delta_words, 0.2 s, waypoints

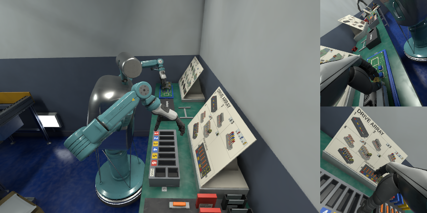R 25 460 558, 0 100 0, 98 0 -19, 96, tips 15 -12 123, 21 106 124, 4 106 125. L 10 638 1472, 0 100 0, -38 0 92, 14, tips 16 -32 124, 24 -61 125, 6 -62 125. Base. Camera 701, -1 52 86, 100 3 0

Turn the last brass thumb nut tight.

R right 0t500500500i500500500 L up 2 tipaway 0 close 14t500497499i500502499m500502500 B500500500
